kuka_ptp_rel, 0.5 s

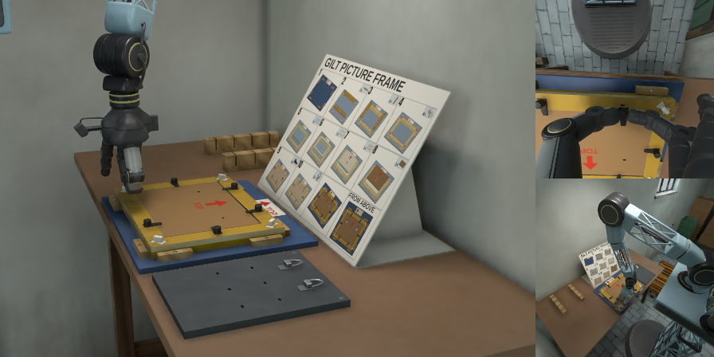R joints -20 63 -7 138 -18 -22 -52, 397 77 53, 1 1 -100, 8 100 1, 9, tips 0 -19 157, 30 117 163, 0 13 160, -30 117 163. Torso joints 820. Base. Camera 26 -1308 538, 42 85 -31, 90 -45 0

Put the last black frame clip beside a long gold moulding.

PTP_REL {A1 0.87, A2 2.44, A3 0.46, A4 -1.64, A5 0.29, A6 -0.48, A7 0.72}
GRIP(0.0)
